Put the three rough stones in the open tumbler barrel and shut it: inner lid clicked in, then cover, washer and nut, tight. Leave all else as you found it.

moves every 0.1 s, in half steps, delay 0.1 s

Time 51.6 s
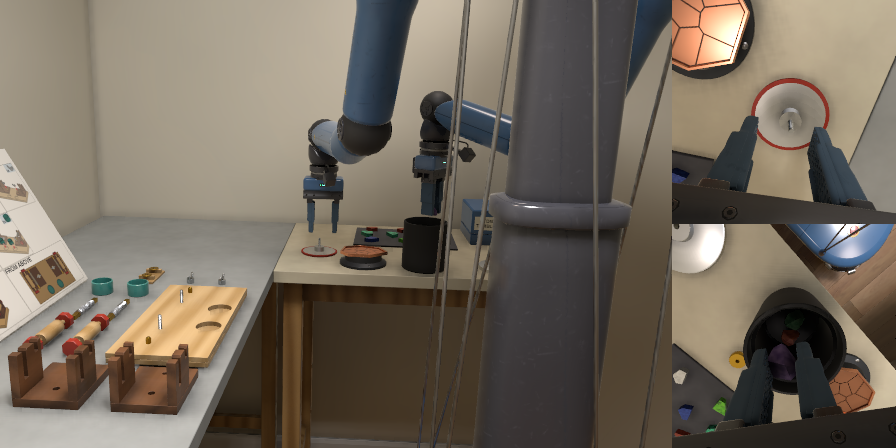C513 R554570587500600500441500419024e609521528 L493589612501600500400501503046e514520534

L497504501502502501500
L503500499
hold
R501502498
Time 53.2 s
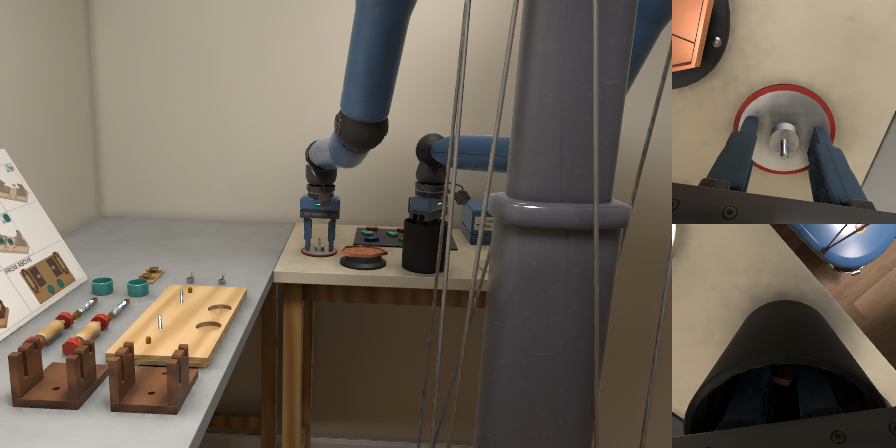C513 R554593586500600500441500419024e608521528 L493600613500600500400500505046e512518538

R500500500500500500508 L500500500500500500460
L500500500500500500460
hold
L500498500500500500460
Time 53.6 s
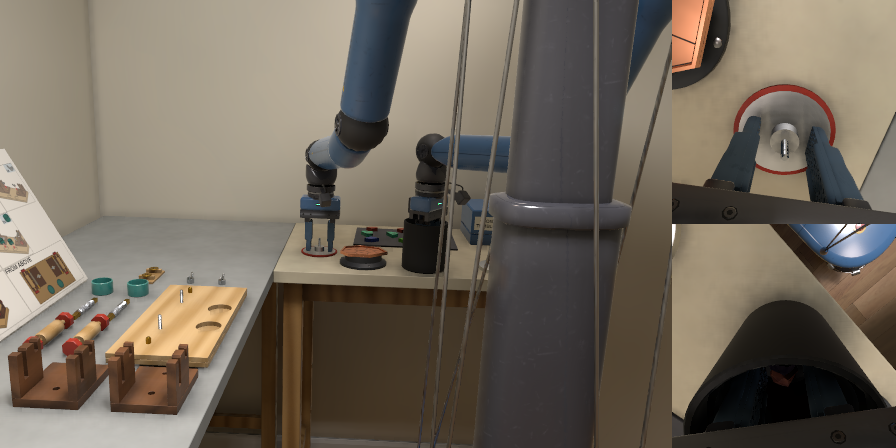C513 R554593586500600500441500419034e608521528 L493600612500600500400500505035e512518538

L500498500500500500472
hold
hold
hold
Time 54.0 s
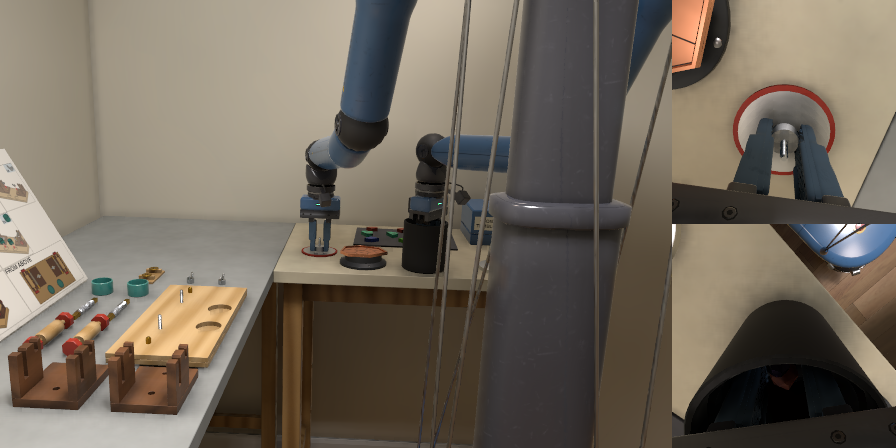C513 R554593586500600500441500419032e608521528 L493600612500600500400500505023e512518538

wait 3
R501470498 L506474496
R501438498 L514444493
R500414500500504500500 L530424487
R503400499501508498522 L544416480
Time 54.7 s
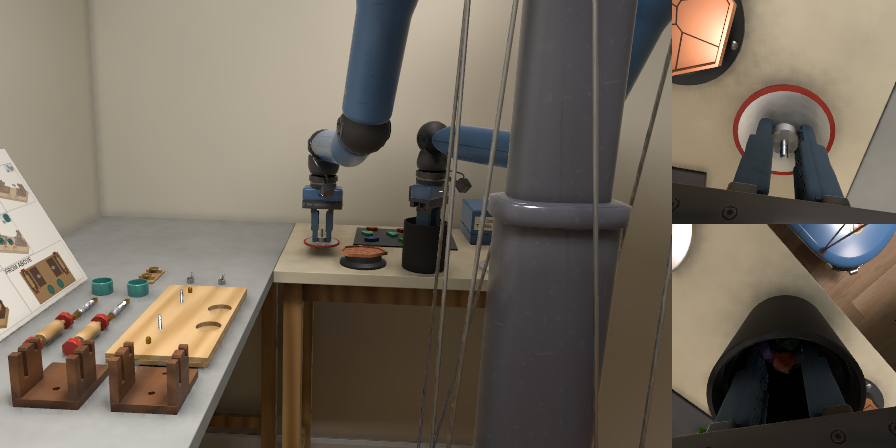C513 R554584586500600500441500419032e609521527 L495592612500600500400500505023e513520536

R517398501501512498500 L554416476
R537410501500516500500 L565424472
R565460502498518499500 L577440469
R590512505498518499500 L586458464
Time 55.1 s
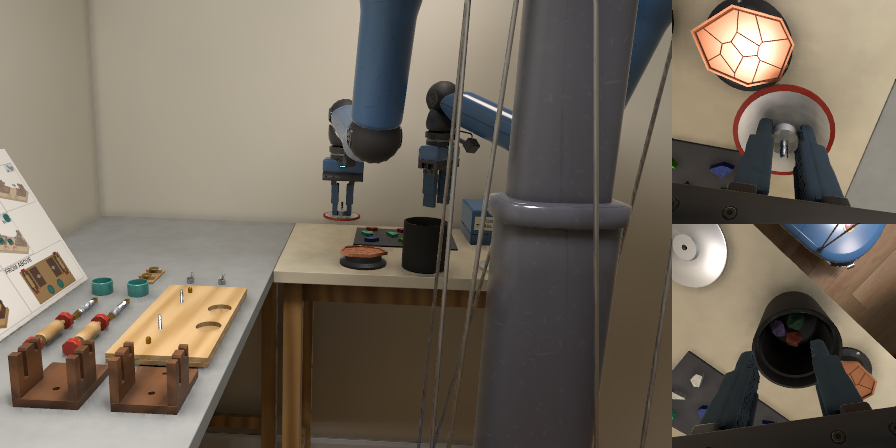C513 R560564586500600501433500426054e610522527 L508575606500600501400500505023e518523528

R599542505500518500500 L594474461
R597556504500516500500 L597484458
R591562503501516498500 L597492458
R586564503501518498500 L597500458
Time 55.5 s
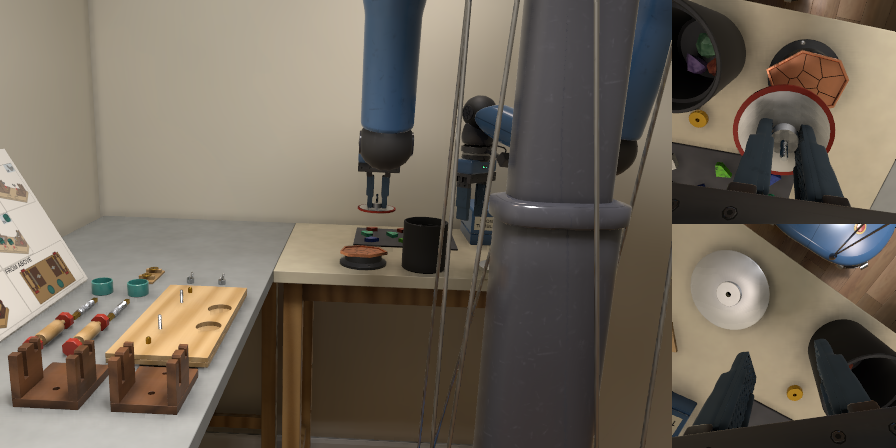C513 R581574587500600500424500435054e621525520 L528569597499600500400499505023e522525519

R579568504500518500500 L595502459
R571572503500516500500 L591502462
R548562501501512498500 L572502471
R523548502501508498500 L548500480
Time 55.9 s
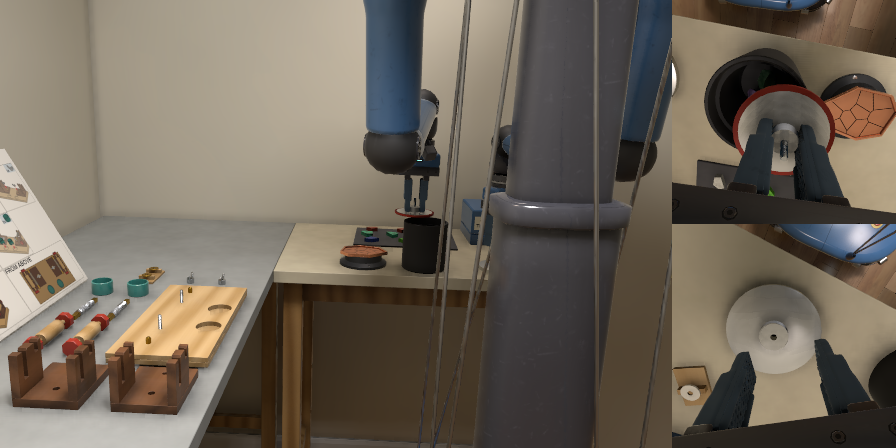C513 R598589588500600499416499446054e626526514 L548569588499600500400499505023e525525514

R506524501 L525500489
R500506500
hold
hold
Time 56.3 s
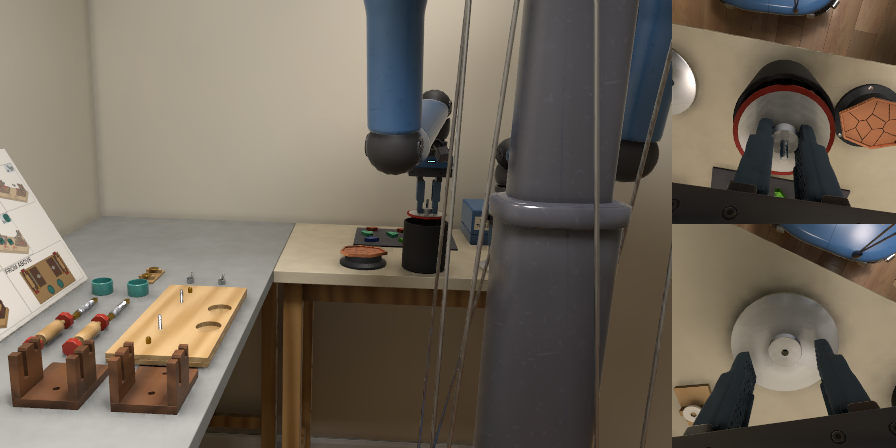C513 R599594588500600500415500448054e627526513 L553570586500600500400500505023e525526513

L500514500
L502530501
L501534498
L501530498
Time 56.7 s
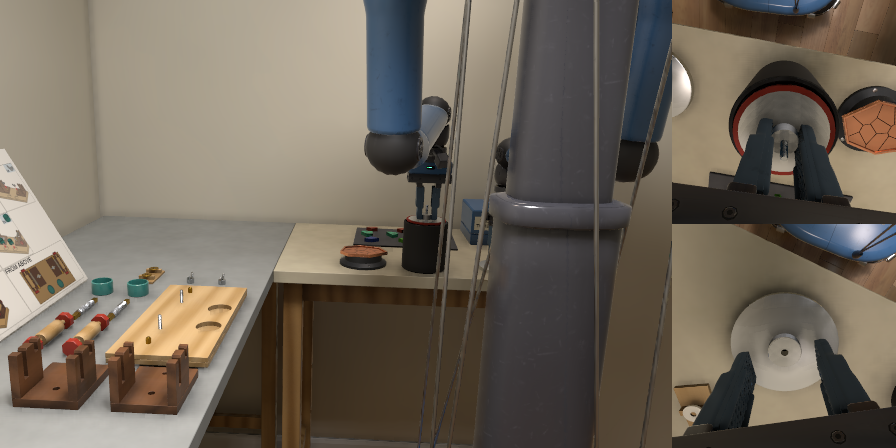C513 R599594588500600500415500448054e627526513 L553574586500600500400500505023e525526512

L500524500
L500518500
L500522500
L498526499
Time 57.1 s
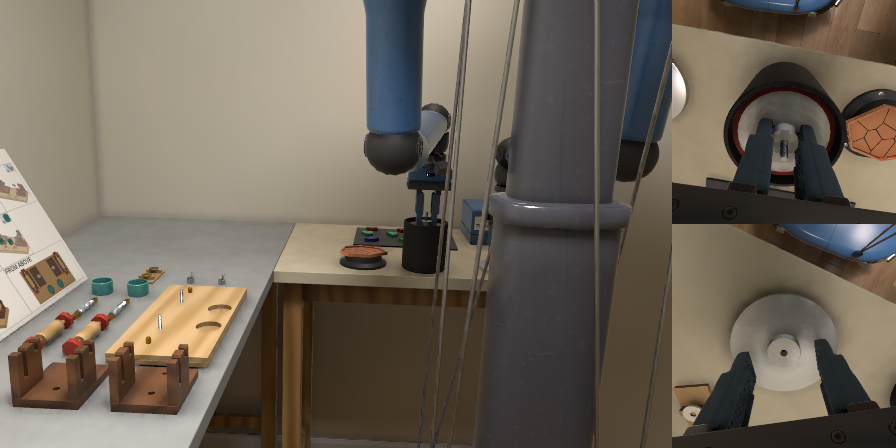C513 R599594587500600500415500448054e627526513 L553577586500600501400500505023e525526512

L498526499
L500526500
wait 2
R500514504 L500512500
R500528504 L500500500
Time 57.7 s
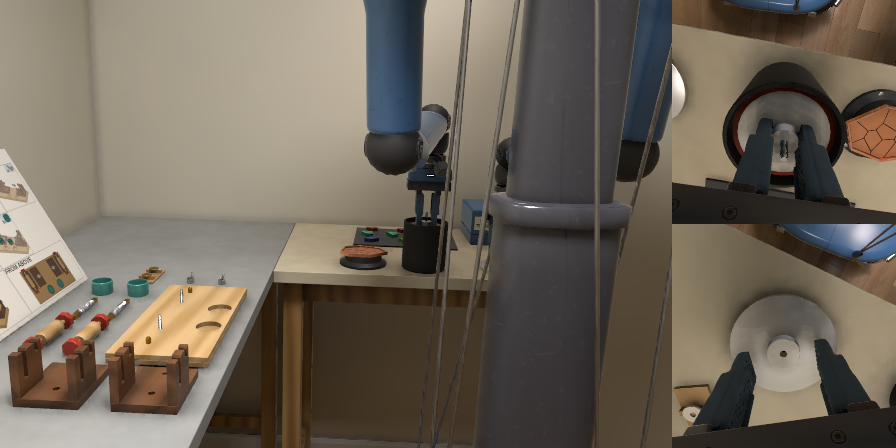C513 R599594587500600500415500448054e627526513 L553577586500600501400500505023e525526512

R500526504 L500496500
R499518502
hold
R500502496
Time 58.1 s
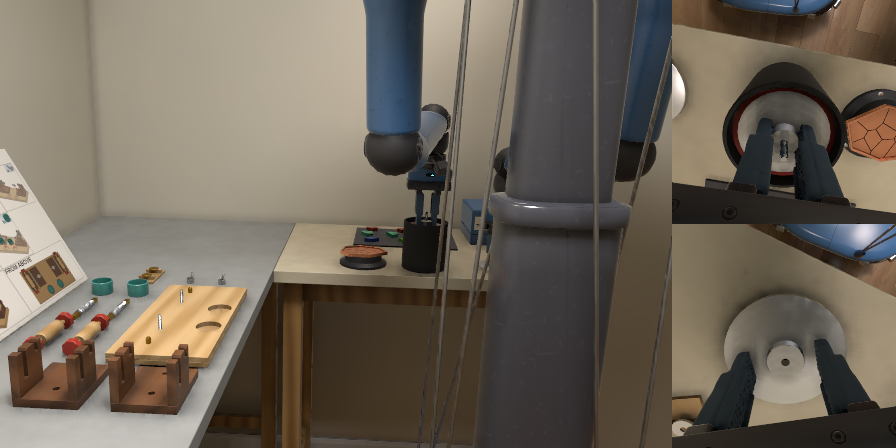C513 R599599588500600500415500448054e626526514 L553577586500600500400500505023e525526512

R501500498
R500500500500500500460 L500496500500500500511
R500500500500500500460
R501500498500500500460
